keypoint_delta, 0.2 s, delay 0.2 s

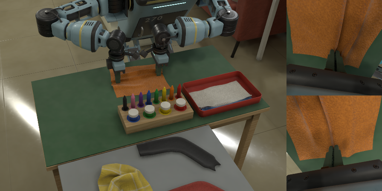R -103 957 1179, -1 100 -1, 28 -1 -96, 2. L 83 957 1236, -1 100 0, -28 -1 96, 2. Base. Camera 1731, 1 67 75, 100 -1 0

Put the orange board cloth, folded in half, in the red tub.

R500468499501499496499499505 L500467500501501496498501505 B500500500
